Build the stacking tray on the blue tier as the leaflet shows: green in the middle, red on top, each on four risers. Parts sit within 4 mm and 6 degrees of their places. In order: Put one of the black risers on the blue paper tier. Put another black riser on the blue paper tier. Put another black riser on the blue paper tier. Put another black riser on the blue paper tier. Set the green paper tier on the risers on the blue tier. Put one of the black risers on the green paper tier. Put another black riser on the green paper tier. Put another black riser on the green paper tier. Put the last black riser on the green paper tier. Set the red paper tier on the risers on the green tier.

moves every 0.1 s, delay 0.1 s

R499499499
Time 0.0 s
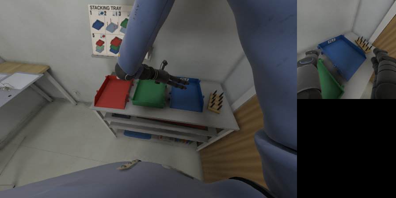C551 R542609378576550541553488416152t500408677i515590678m485590678e524471333

R499497499
R499494499e501497501
R500490499e500493502
R500487499e500490502
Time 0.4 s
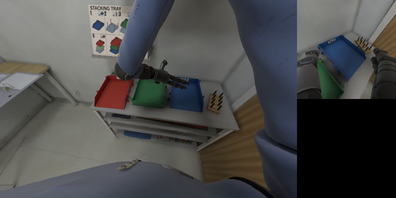C551 R542609378576550541553488416152t500408677i515590678m485590678e524471333

R499484499e501487502
R499479499e501483501
R499475499e502479500
R499474499e502478500
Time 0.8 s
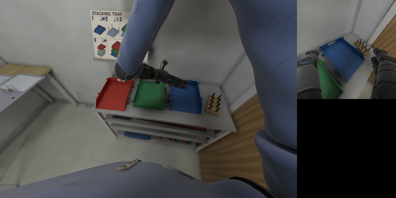C551 R542609378576550541553488416152t500408677i515590678m485590678e524471332

R499476499e502479501
R499477499e501480501
R499478499e501481501
R499478499e501481501
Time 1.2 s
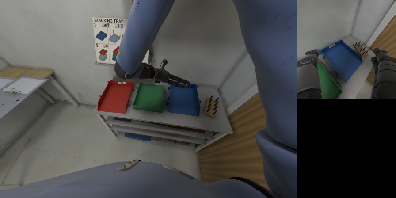C551 R542608378576550541553488416152t500408677i515590678m485590678e525470332

R499480499e500482502
R499479499e500482502
R499479499e500482502
R500478499e501481502
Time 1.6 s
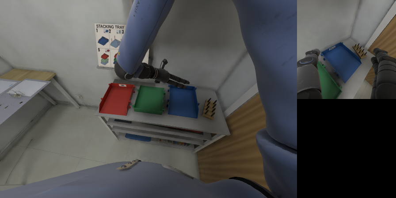C551 R542608378576550541553488416152t500408677i515590678m485590678e525470332

R500477499e501481502
R499478499e501481502
R499478499e500481501
R499479499e500482501
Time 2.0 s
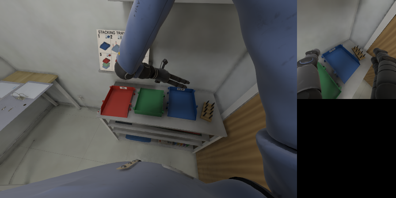C551 R542608378576550541553488416152t500408677i515590678m485590678e525470332

R499479499e501482502
R499479498e501482502
R499478499e500481502
R499479499e500482502
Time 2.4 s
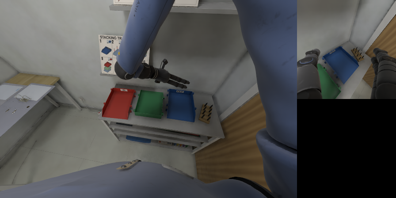C551 R542608378576550541553488416152t500408677i515590678m485590678e525470332

R499478499e501481502
R499478499e501481502
R499477499e501480501
R499479498e501482502
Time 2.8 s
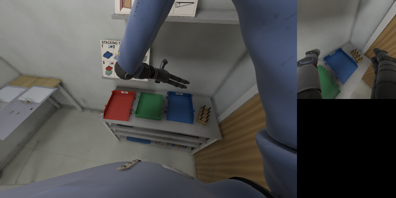C551 R542608378576550541553488416152t500408677i515590678m485590678e525470332

R499478498e501482502
R499478499e501481501
R499479499e500482501
R499479499e500482502
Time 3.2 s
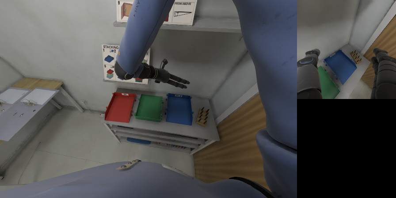C551 R542608378576550541553488416152t500408677i515590678m485590678e525470332

R499479499e500482503
R499482499e499484504
R499486499e499488504
R499489499e500492503
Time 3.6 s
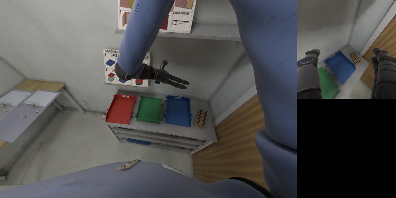C551 R542609378576550541553488416152t500408677i515590678m485590678e524471332

R499493499e501496502
hold
hold
R499498498
B499505498
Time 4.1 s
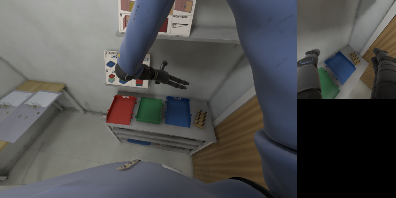C551 R542610378576550541553488416152t500408677i515590678m485590678e524471333

B497515493
B495527487
B494539481
B493547478
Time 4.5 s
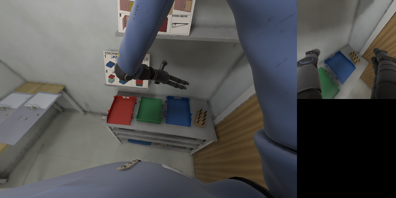C551 R540610378576550541553488416152t500408677i515590678m485590678e521471332

B491554475
B491558473
B491557473
B491555474
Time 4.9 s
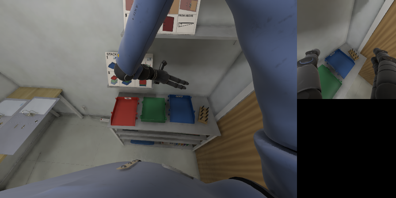C551 R541609378576550541553488416152t500408677i515590678m485590678e524471333

B493549477
B494540481
B495529487
B497518492
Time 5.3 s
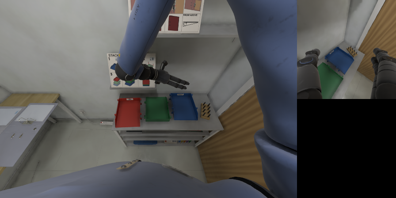C551 R542609378576550541553488416152t500408677i515590678m485590678e526471333

hold
hold
hold
hold
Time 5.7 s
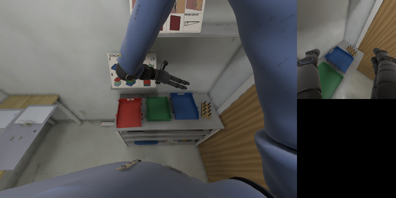C551 R543610378576550541553488416152t500408677i515590678m485590678e525471333

hold
hold
R497499499
R498501499500500501500
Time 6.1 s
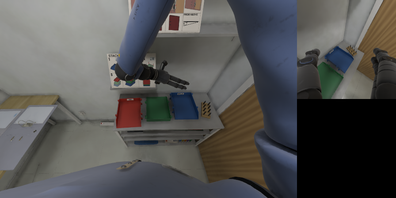C551 R542609378576550541553488416152t500408677i515590678m485590678e524471332

R496505498500500502500
R493508497500500503500
R490510496499500504500e510508509
R487513495499499506500e515510511
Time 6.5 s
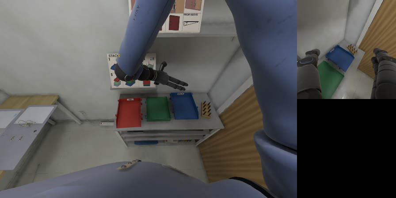C551 R540612377575552541553490416152t500408677i515590678m485590678e524472333

R485516495499499507500e514511512
R483517495499500507500e514513513
R480519493499500509500e517515514
R478521492499500510500e520517515
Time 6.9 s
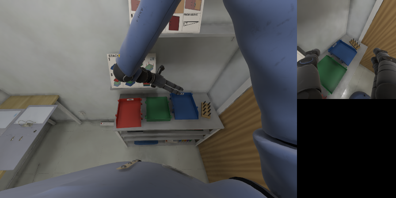C551 R534619376569560541555493417152t500408677i515590678m485590678e530476338

R475522491499501511500e521519516
R474523491498501512500e523521517
R472522490498502513500e526522517
R470522489498502514500e527525517
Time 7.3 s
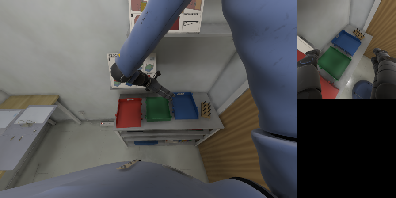C551 R523629372559571538554501416152t500408677i515590678m485590678e538484344

R469521489498503515500e529528517
R468519488498504515500e529529517
R467518488499504516500e530531516
R467516489499505516500e532533515
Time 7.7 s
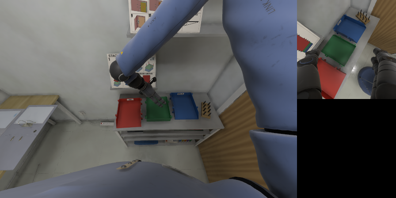C551 R509640368544583534548509413152t500408677i515590678m485590678e548495352

R467514490498506516500e532534514
R466512490497507517500e534536513
R467510492498507517500e535539512
R469507493498508517500e536541510
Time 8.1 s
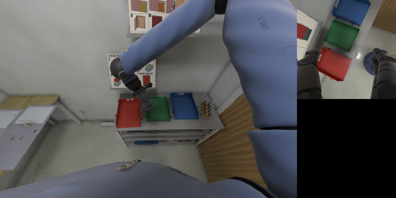C551 R494647363526593528536517409152t500408677i515590678m485590678e560510358

R470505494498509517500e536540508
R472503496498510517500e533539505
R474501498497511516500e535542504
R477499500497511516500e536544502
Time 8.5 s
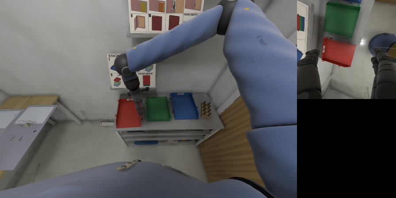C551 R481649361505597523518521404152t500408677i515590678m485590678e573526361

R480499502498511515500e534542500
R483498503497512514500e532540498
R485497504497512514500e532540496
R488496507498512513500
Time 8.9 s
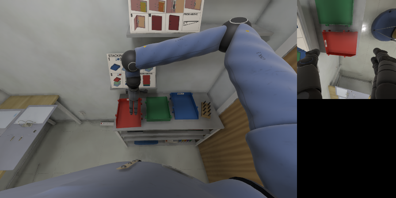C551 R472649362488597519496518402152t500408677i515590678m485590678e585543361

R491496508498512512500
R493496509497512512500e529544491
R495497509497511511500e528550490
R498497510498511510500e525537490
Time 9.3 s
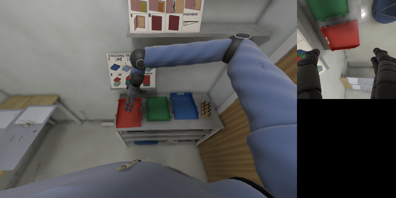C551 R468648366473595518475512404152t500408677i515590678m485590678e596558359

R499497510498511509500e522530490
R500497509498510508500e522530489
R501497509498509507500e520527489
R503499509498509506500e518522490
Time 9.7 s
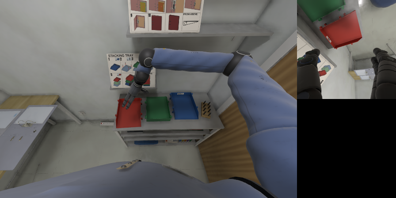C551 R467646371464591520458503409152t500408677i515590678m485590678e604571355

R503499508499508506500e516520490
R503498507499507505500e513517491
R503498506499506504500e511514492
R502500504499504503500e510513493
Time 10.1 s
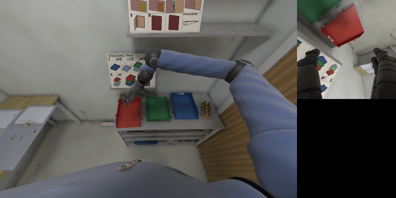C551 R469646375459588522447497415152t500408677i515590678m485590678e610579351

R501499503500503502500e508511494
R500499502500503502500
hold
R499499499
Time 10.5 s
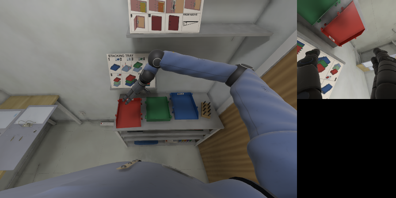C551 R470646377457587523443493418152t500408677i515590678m485590678e613583349

hold
hold
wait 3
R497498498
hold
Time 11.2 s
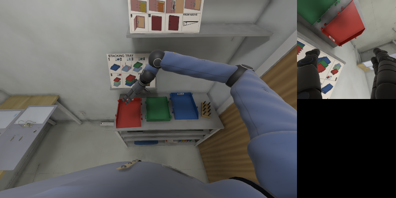C551 R470646377456587524442493418152t500408677i515590678m485590678e613583349

hold
hold
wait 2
R500499500500501500500
R500499501499502501500
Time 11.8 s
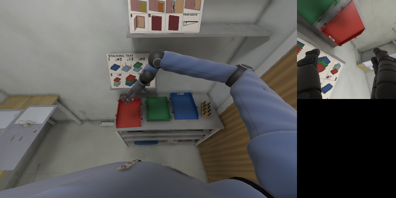C551 R470646377456587524442493419152t500408677i515590678m485590678e613583350

R501499502499503502500e506510495
R502499503499503502500
R503499504499504502500e507514493
R504500505499505503500e508516491
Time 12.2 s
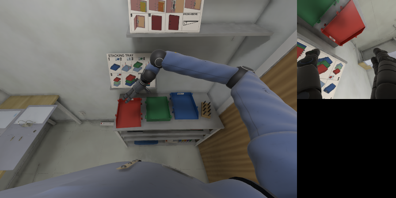C551 R471645379455586524439490421152t500408677i515590678m485590678e615585348

R505501506499506503500e511518490
R507500507499507503500e511517490
R508501508499507504500e511519488
R509502509498508504500e514522486
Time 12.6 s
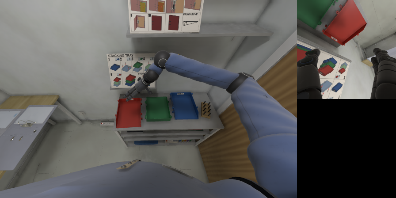C551 R475646382453584527432486428152t500408677i515590678m485590678e618592345

R512503509498509504500e513522485
R514503511498509504500e515523483
R516504511498510505500e515524481
R519505511498511505500e515525479
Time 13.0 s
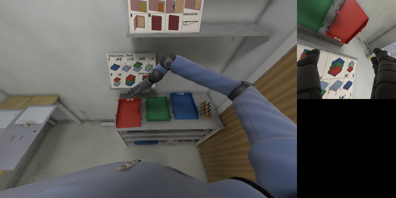C551 R481648387452582530425478438152t500408677i515590678m485590678e622601339

R522506512497512504500e516526478
R524507513497513504500e515525478
R527509512497513504500e517525475
R530510512498514504500e518527472
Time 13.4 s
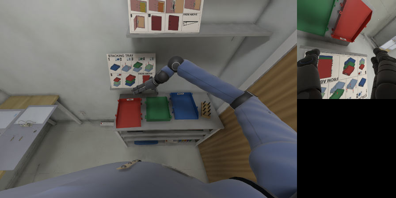C551 R491651393452580535416470454152t500408677i515590678m485590678e628611331

R532511511498514504500e517525471
R535513510497514504500e517524470
R538515509497515504500e517524468
R541516508497516503500e517523467
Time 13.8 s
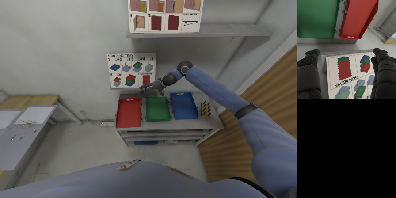C551 R507657398455579541411462475152t500408677i515590678m485590678e635622319

R543516507497515503500e516521467
R545518506497515502500e516520466
R548519503497516502500e515519465
R550519501497517502500e516517463
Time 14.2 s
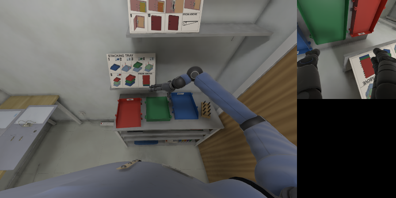C551 R527665402461580546410457498152t500408677i515590678m485590678e642631305

R552520499497516501500e515515464
R553519498497516500500e514513465
R553519495497516500500e514512464
R553519493497516500500e514510464
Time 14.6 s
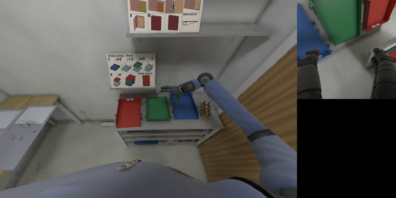C551 R551674401471582550413456522152t500408677i515590678m485590678e648638289

R553518491497515500500e514508464
R554517489497515499500e513507465
R554517487498515498500e512505465
R553516485498514498500e512503466
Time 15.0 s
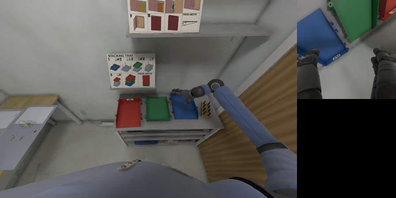C551 R576683397483584551421457544152t500408677i515590678m485590678e654641274

R551514484498514498500e511502468
R551513483498513497500e510501470
R548511483498513497500e510499472
R546509483498512497500e510498473
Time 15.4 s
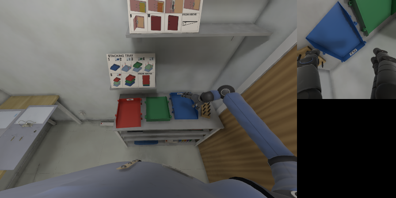C551 R600690390495586551430461560152t500408677i515590678m485590678e659642259

R544508482498511497500e509498474
R542507481498511497500e509497475
R540505482499510497500e508496476
R536503483499509497500e507496478
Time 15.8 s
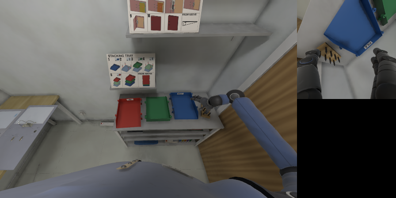C551 R621694383507587548441465572152t500408677i515590678m485590678e663641248

R534502483499509497500e507496481
R531502484499508497500e506496483
R528501485499507497500e505496484
R525500486499506497500e505495485
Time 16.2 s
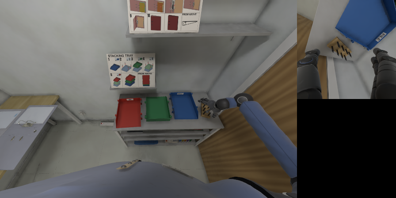C551 R636695376515588545449468580152t500408677i515590678m485590678e666639239

R522500488499506498500e505496487
R519499489500505498500e503497488
R515498491500504498500e503497490
R512498492499503498500e503497493
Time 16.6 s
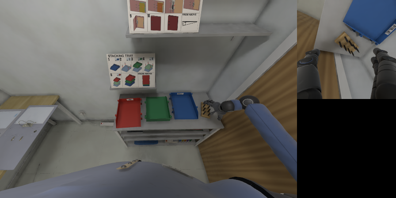C551 R646696371521587544454469584152t500408677i515590678m485590678e668637234

R509498494499502499500e502498495
R506499496500502499500
hold
R500498498
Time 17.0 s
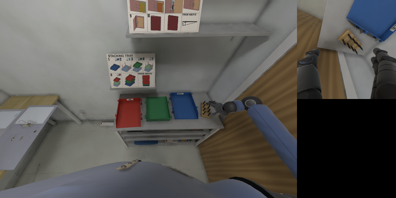C551 R650696369524587542457471585152t500408677i515590678m485590678e669636231

hold
R498498499
hold
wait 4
R499504504t500505500i500495500m500495500
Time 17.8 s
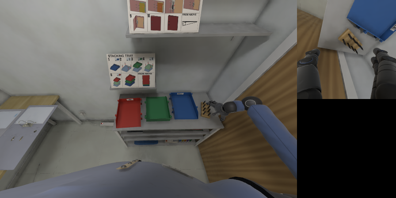C551 R650696369524587542457471585152t500408677i515590678m485590678e669636231

R499511509t500512500i500488500m500488500
R498516512
R498518513t500510499i500490499m500490499
R499519514t500507499i500489499m500489499
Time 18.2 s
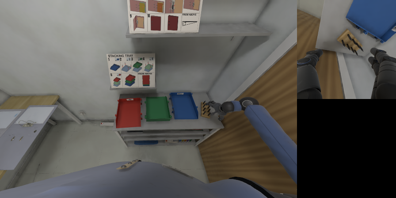C551 R650701372524588542457471585139t500419677i515580679m485580679e667639233

R499519513501500499500t500507500i500489500m500489500
R499519513t500506500i500488500m500488500
R499520513t500507500i500487500m500487500
R499519513t500507500i500488500m500488500
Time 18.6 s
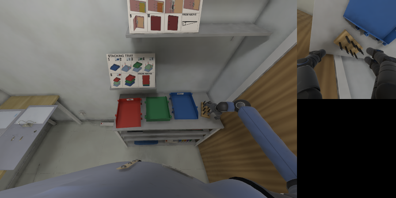C551 R650710378524587542457471585117t500427677i515567678m485567678e663644236

R498519513502499500500t500508500i500488500m500488500
R498514510t500508500i500488500m500488500
R499509506t500509500i500488500m500488500
R499503503501500499500t500510500i500488500m500488500
